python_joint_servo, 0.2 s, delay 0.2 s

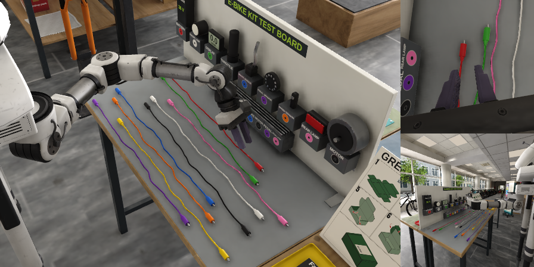R joints -42 89 85 95 -101 -67 22, 808 -160 83, 14 -48 -86, -96 -29 1, 24. Torso joints 609. Base. Camera 141 -952 1036, 40 63 -67, 84 -54 0
arm.servo_j([-0.726, 1.548, 1.482, 1.650, -1.754, -1.171, 0.385])
arm.gripper.move(0.024)
torso.move(0.609)
base.move(0.000, 0.000, 0.000)

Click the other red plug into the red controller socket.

arm.servo_j([-0.579, 1.481, 1.479, 1.463, -1.815, -1.244, 0.715])
